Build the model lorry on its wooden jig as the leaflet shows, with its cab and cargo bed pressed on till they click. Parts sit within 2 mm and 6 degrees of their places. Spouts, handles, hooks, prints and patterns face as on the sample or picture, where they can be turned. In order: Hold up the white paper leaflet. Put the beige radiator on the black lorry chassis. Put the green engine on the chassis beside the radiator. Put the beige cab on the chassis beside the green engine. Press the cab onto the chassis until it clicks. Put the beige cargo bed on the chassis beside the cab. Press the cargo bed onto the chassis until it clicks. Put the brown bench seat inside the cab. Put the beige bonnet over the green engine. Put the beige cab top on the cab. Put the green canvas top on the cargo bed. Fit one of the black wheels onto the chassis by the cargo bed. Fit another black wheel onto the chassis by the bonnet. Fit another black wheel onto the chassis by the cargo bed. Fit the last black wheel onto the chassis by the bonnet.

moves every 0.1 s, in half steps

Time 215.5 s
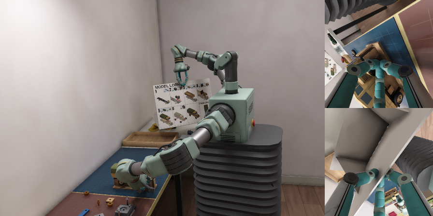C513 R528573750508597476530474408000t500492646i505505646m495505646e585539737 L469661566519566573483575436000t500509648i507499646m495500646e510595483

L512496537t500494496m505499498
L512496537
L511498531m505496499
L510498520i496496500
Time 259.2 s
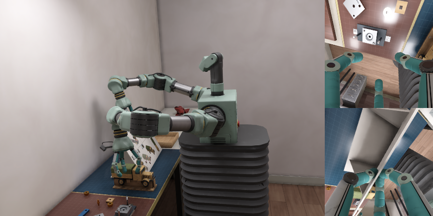C513 R445609655526596493593473475000t500490647i506504646m496504645e494557692 L455630540511597477459525588070t500543647i537478646m462478647e485565493

R486512508
hold
hold
Rt500526483
hold
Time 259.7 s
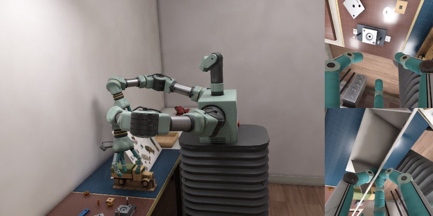C513 R443610656526596493593474475000t500490647i506504646m496504645e492558690 L455630540511597477459525588070t500543647i537478646m462478647e485565493

hold
R507504502t500494498i506503500m493502500
Rt500492498
Rt500492498i507504500m493503500
R504500502t500490499i508505502m491505502
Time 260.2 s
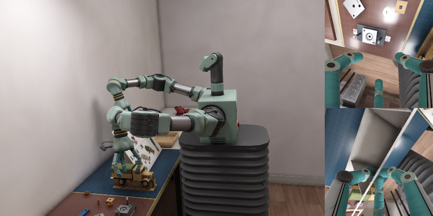C513 R443610656525596493593474475011t500483645i511506645m491506645e493558690 L455630540511597477459525588070t500543647i537478646m462478647e485565493

Rt500494501i507505501m491505502
Rt500498502
hold
Rt500502500
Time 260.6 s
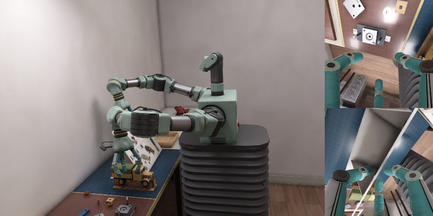C513 R443610656525597493593474475026t500478647i517511646m482511647e493558690 L455630540511597477459525588070t500543647i537478646m462478647e485565493

Rt500501500
Rt500501500
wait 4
R505498506
R505498509
hold
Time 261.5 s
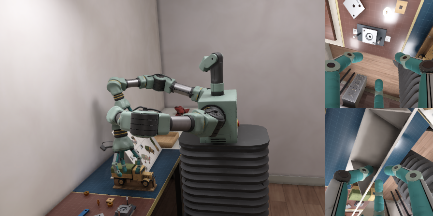C513 R443610657525597493593474475026t500479647i518511646m482511647e493558691 L455630540511597477459525588070t500543647i537478646m462478647e485565493

hold
hold
hold
R500486503t500493500i507503500m494503500
R497470506t500484500i514508500m486508500
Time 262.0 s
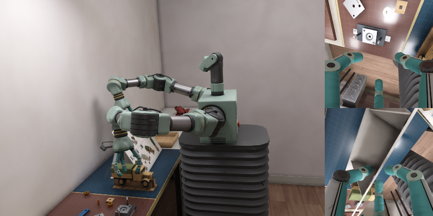C513 R443610657525597493593474475032t500475647i521512646m479512647e493558691 L455630540511597477459525588070t500543647i537478646m462478647e485565493

R493452510t500484500i514508500m486508500
R494440517
R495444530
R497454541t500499500
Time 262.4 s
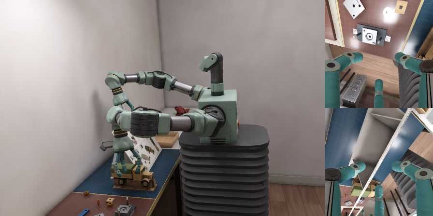C513 R441602660525597493593474475060t500462647i532519646m467519647e493553687 L455630540511597477459525588070t500543647i537478646m462478647e485565493

R500470544
R502480537
R504488524
hold
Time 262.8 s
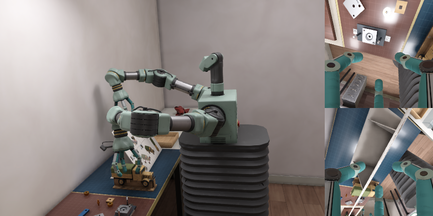C513 R441598665525597493593474475060t500462647i533519646m467519647e494551687 L455630540511597477459525588070t500543647i537478646m462478647e485565493

hold
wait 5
R506500503
hold
hold
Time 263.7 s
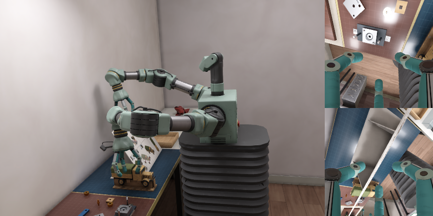C513 R441598665525597493593474475060t500462647i533519646m467519647e494551687 L455630540511597477459525588070t500543647i537478646m462478647e485565493

R506500500
hold
hold
hold
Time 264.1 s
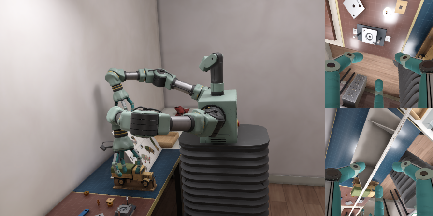C513 R441599665525597493593474475060t500462647i533519646m467519647e494551687 L455630540511597477459525588070t500543647i537478646m462478647e485565493

hold
hold
hold
hold
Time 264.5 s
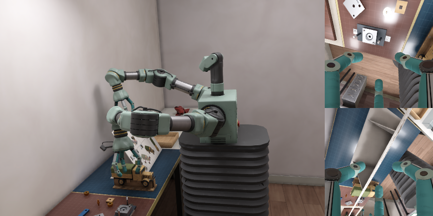C513 R441599665525597493593474475060t500462647i533519646m467519647e494551687 L455630540511597477459525588070t500543647i537478646m462478647e485565493

done
